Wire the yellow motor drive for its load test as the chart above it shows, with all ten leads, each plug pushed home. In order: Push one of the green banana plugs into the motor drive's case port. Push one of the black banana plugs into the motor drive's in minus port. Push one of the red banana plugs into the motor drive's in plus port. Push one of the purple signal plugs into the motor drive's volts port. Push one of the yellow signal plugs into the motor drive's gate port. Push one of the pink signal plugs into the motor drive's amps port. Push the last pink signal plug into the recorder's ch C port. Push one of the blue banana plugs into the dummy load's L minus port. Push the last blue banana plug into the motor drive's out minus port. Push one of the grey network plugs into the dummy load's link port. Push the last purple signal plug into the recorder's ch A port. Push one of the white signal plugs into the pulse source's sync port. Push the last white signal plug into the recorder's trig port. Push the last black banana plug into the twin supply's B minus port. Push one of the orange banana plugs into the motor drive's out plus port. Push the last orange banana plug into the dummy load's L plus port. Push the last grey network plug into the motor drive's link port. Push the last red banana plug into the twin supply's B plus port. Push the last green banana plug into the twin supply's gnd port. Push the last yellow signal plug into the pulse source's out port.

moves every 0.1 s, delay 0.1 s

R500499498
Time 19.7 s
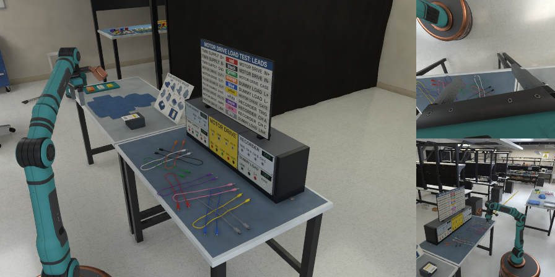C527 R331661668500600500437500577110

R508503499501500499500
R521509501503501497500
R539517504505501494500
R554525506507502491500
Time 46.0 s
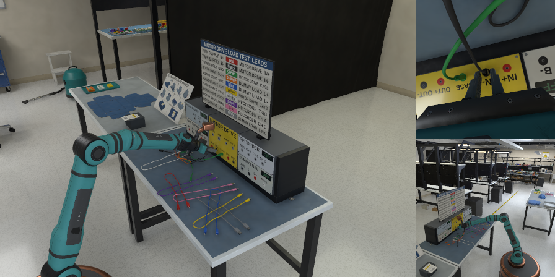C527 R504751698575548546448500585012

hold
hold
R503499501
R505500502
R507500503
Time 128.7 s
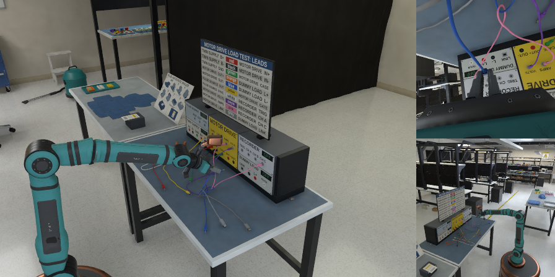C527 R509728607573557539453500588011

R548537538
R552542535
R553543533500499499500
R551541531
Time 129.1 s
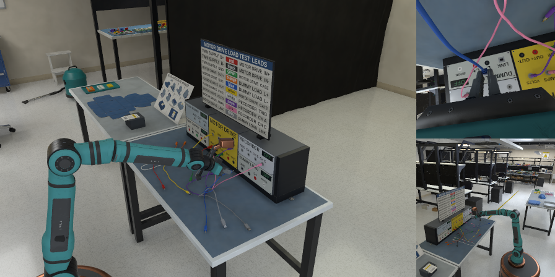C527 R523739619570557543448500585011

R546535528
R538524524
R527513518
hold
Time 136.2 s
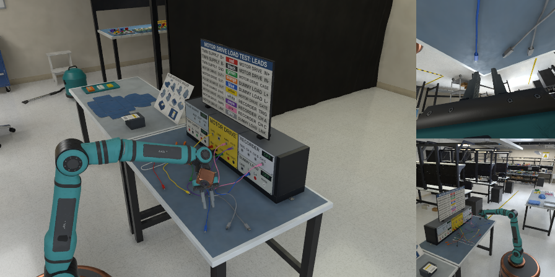C527 R495749559512579440598500519026

R490508483503522501500
R492506487502517501500
R494504492501511500500
hold
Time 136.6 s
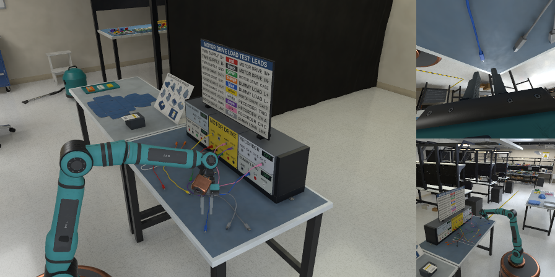C527 R493752553497582442600500494026

hold
hold
hold
R499502498496500501500
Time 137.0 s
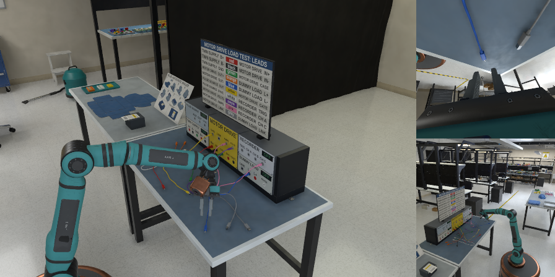C527 R492753552494582443599500489026

R498507497491499501500
R498514496484499502500
R498518496479498502500
R498521496477498502500
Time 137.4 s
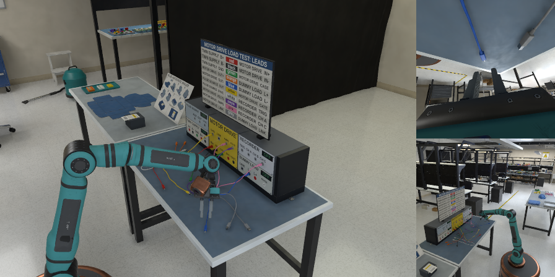C527 R492755551493576435599500490026

R498523496478498502500
R498525496483499502500
R498525498489499501500
R498519499
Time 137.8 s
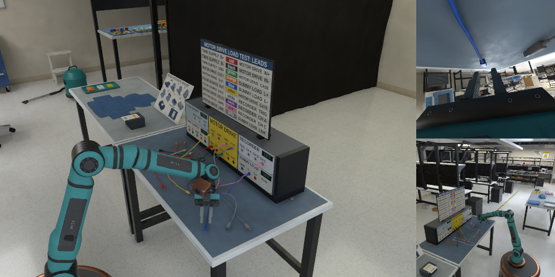C527 R492763550493560420600500491026

hold
hold
R499500500500500500474
hold
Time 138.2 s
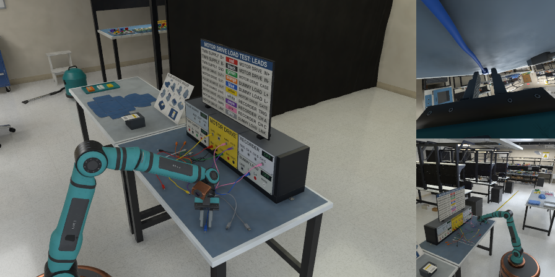C527 R491767549493557418600500492026

hold
hold
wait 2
R499485501
R499469502500498500500
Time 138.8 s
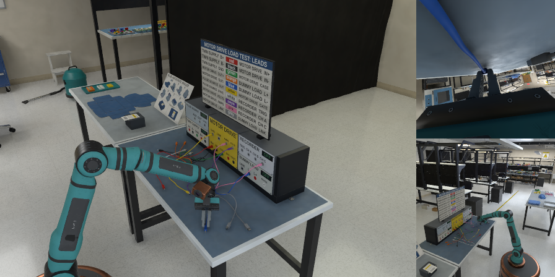C527 R491767549493557418600500492011

R500450507500493500500
R501439513500487500500
R502437520500481500500
R503442524500477499500
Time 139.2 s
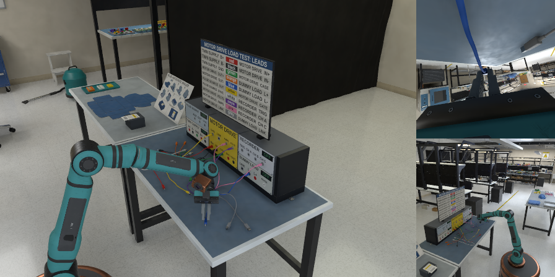C527 R492756551497558418600501497011

R504454527499474499500
R505465528500473499500
R504476530500472499500
R504484530500472499500
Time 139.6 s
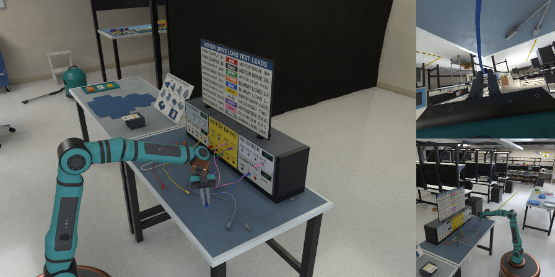C527 R493741559518557420598500522011

R503490531500472499500
R504492531500472499500
R504493531500472500500
R504494531500472500500
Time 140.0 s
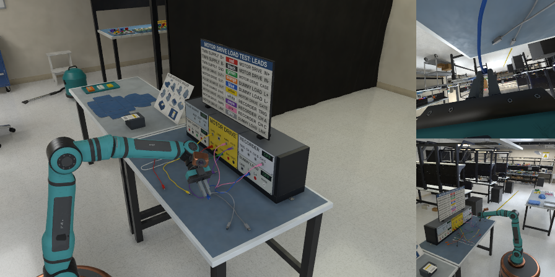C527 R495737568540557428587500549011

R503494532501472500500
R503494533501472499500
R502493533501472499500
R502494532501472499500
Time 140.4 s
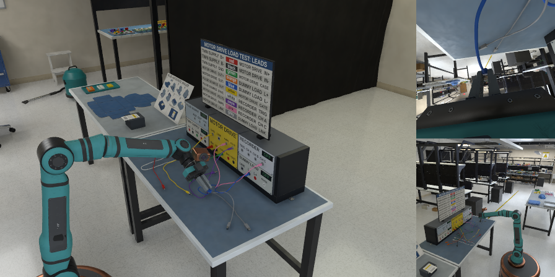C527 R496735578559557443570501572011

R502494533501472500500
R502493533501472500500
R501494534500472500500
R501494534501472499500
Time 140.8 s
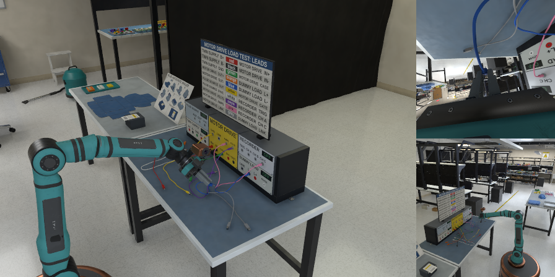C527 R497733588573557462546501589011

R500494534501472499500
R500494534501472499500
R499493533501472500500
R499493533501472500500
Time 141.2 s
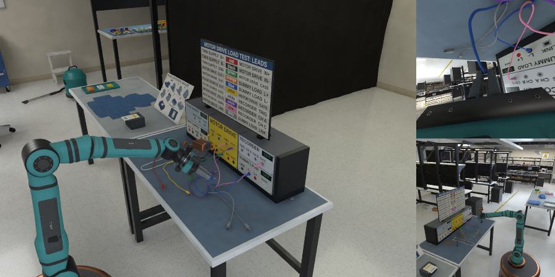C527 R497732598581557484519501598011

R499493534501472500500
R499494534501472500500
R498493534501472500500
R498491533501473500500
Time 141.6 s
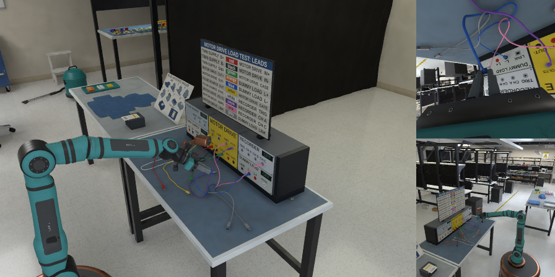C527 R497730607582557505494501600011

R499490532501474499500
R500490532501475499500
R507498537501478499500
R518510544501482499500
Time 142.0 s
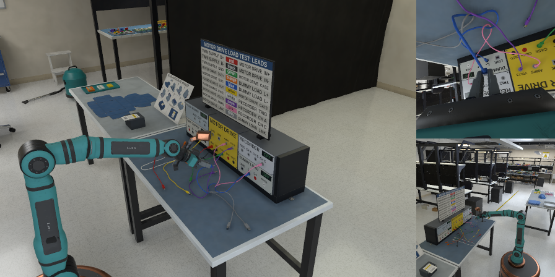C527 R496728618576557530463501593011

R530525549501487500500
R538536551501492500500
R540541551
R539542552
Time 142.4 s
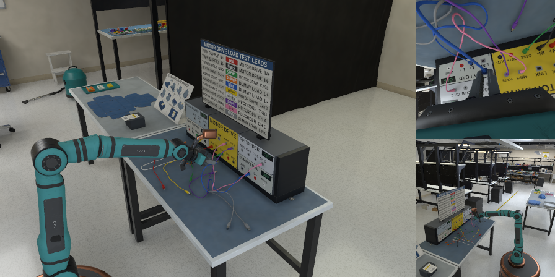C527 R504733632571557542449501586011

R535540553
R531536555
R527528550
R524518540
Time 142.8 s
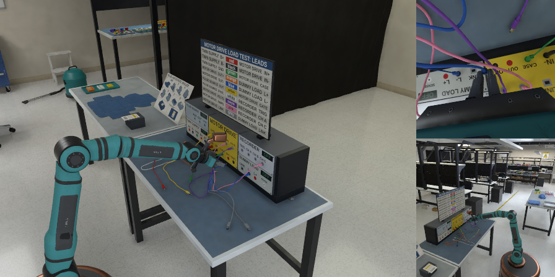C527 R515746648570557543448500585011

R518510526
hold
hold
hold
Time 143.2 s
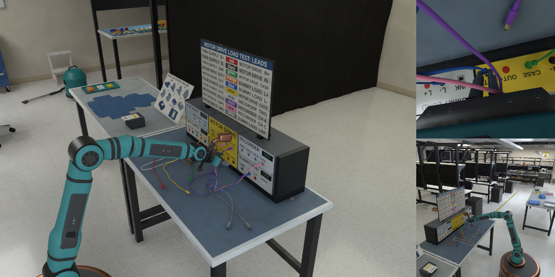C527 R521751658570557543448500585011

hold
R500499501
R502499502
R505499504
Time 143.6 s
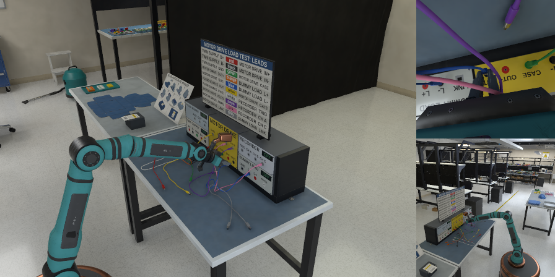C527 R522751659570557543447500585011

R507499504
R507499505
R507499504
R507498504
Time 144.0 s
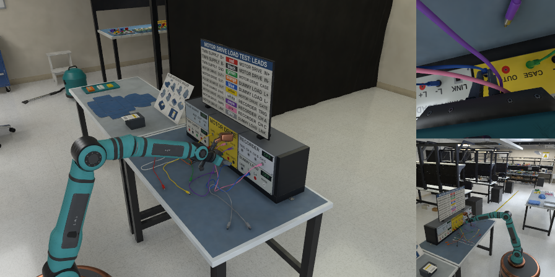C527 R524751660570557543447500585011

R506499504
R504500503
hold
hold
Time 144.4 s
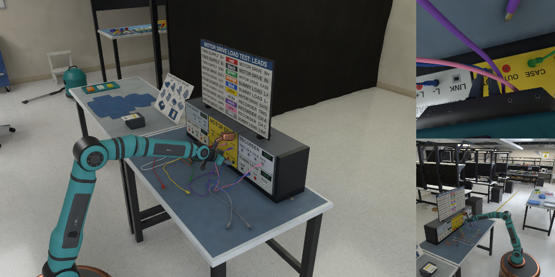C527 R525751661570557543448500585011

hold
R503500502
R506500504
R509500506
R510500507
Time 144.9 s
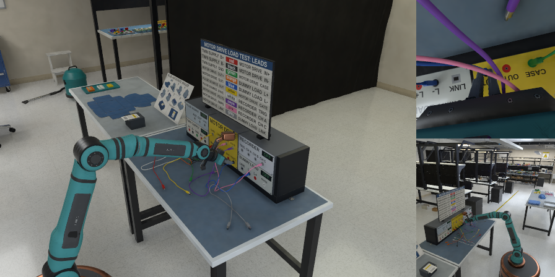C527 R526751662570557543448500585011

R509500506
R506500504
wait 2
R503499502
R501499501501500498515
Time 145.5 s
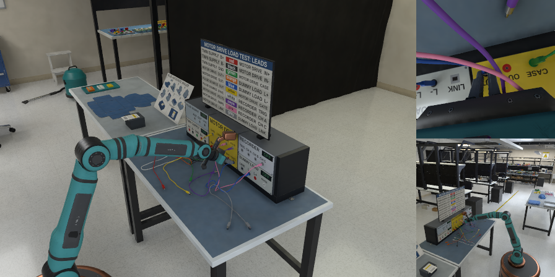C527 R527751662570558543448500585011

R501498501
R500499501501500499500
hold
R496496498
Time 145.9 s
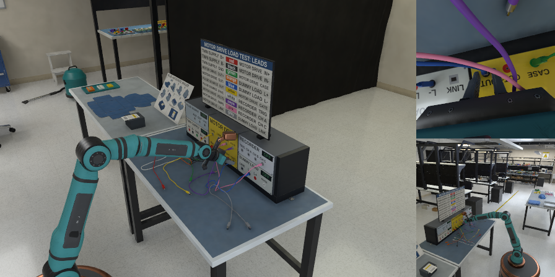C527 R528751663570556543448500585026

R488490493
R479482485
R469471473
R464462461
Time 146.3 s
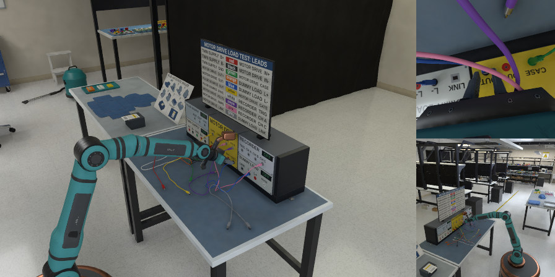C527 R526750662570557543448500585026

R463459452
R464456446
R466455443
R468455442499502500518
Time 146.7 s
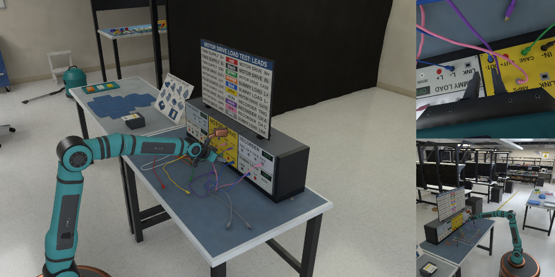C527 R515738649570556543448500585026

R473455443499507501500
R481456445499513502500
R491462452499519503500
R499469458498524504500
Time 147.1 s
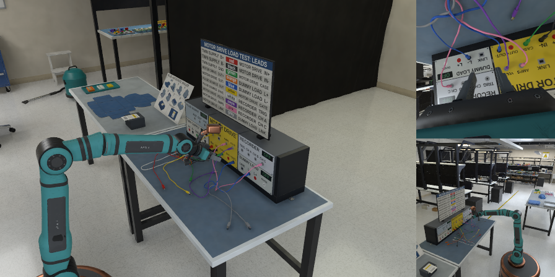C527 R507726633571557541450500587044

R505477464498526503500
R508482467498528503500
R508488468499528503500
R508492468499528503500
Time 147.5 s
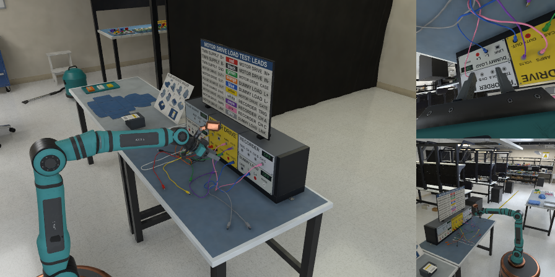C527 R507717619577561521474499597044

R508497469499528503500
R508498469499528503500
R507499470500528503500
R506499470500528504500
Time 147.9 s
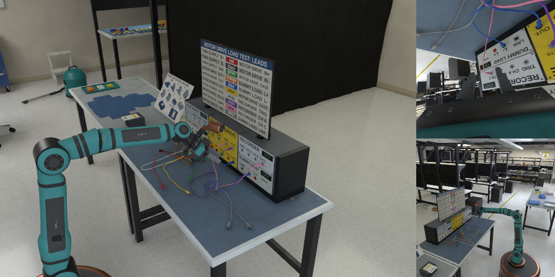C527 R509716610577564498503499600044

R505499470500528504500
R505500470500528504500
R505499471500528503500
R505500471501528503500
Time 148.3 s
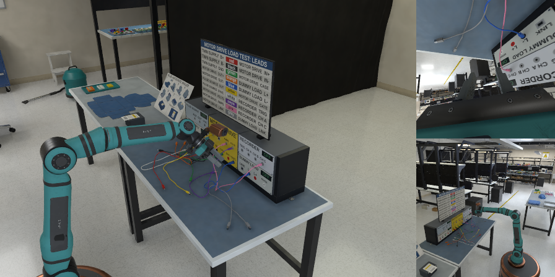C527 R511716601571567478531499595044

R505500471501528503500
R504500471501528503500
R504500472502528503500
R504499472502528503500
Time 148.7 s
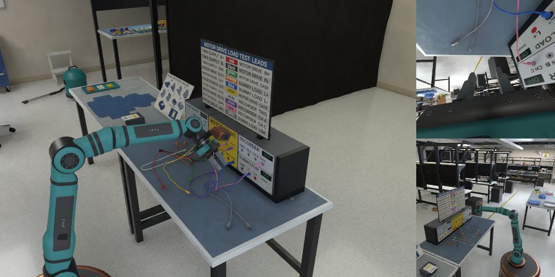C527 R513716592559570460556499583044

R504499472502528503500
R503499472502528503500
R503500473502527502500
R503500474503527502500
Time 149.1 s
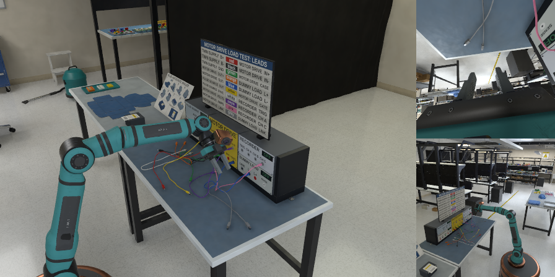C527 R514716583543573447578500563044

R503500474503527502500
R503499475503528502500
R503500474503528502500
R503501475503527502500
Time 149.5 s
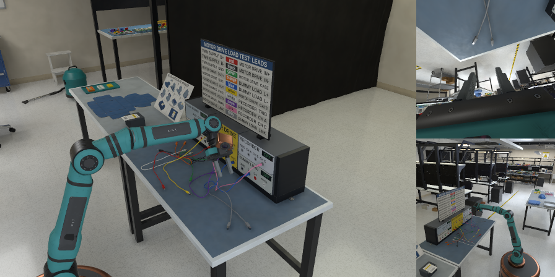C527 R515716575526576440592499539044

R502504475503527501500
R502509475503527501500
R502520476503527500500
R502533476503527500500
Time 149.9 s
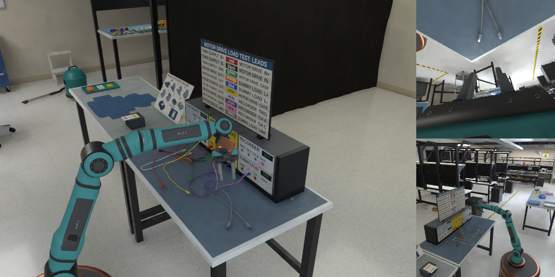C527 R517718568507578438599500511044

R502549478503526500500
R502561479503525500500
R502566482503522500500
R501566484503518500500
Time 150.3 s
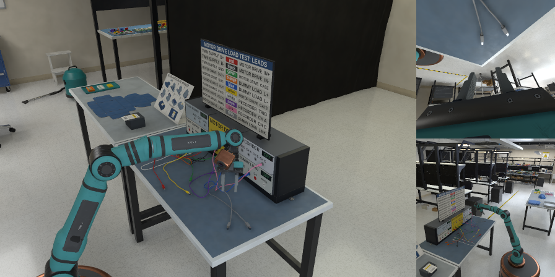C527 R518730561491580441599500483044

R500556489502512500500
R499544494501507500500
R499527497
hold
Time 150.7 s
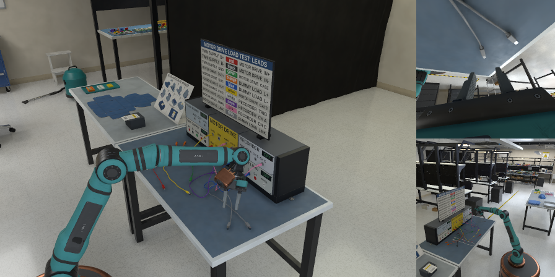C527 R519749557481582446595500468044

hold
hold
hold
R495507497
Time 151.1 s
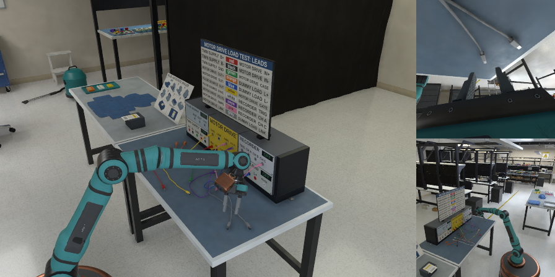C527 R519753556481582446594500467044

R490515494
R486524492500499500500
R485529491
R488529493
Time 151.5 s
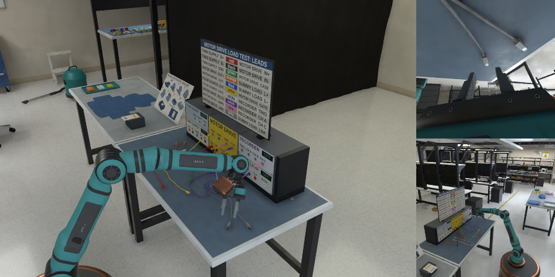C527 R516758555481582446595500467044

R491525496
R493516499
R493507501
R493499502
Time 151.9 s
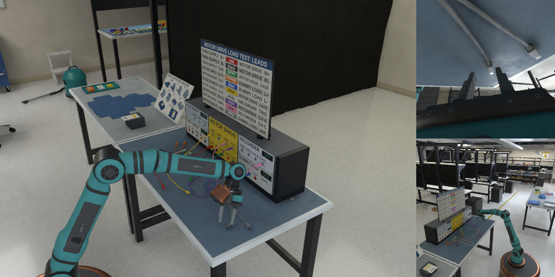C527 R514765553481582446595500468044

R492495502
R491494503
R490494503
R490495503
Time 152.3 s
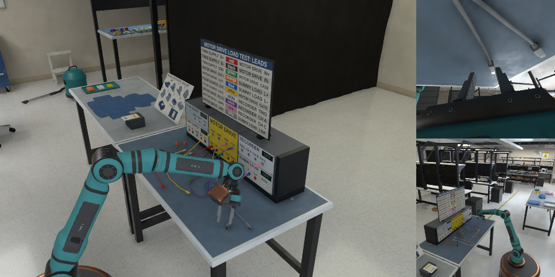C527 R512765554481582446595500468044

R491495503
R496490501
R503484499
R509482496
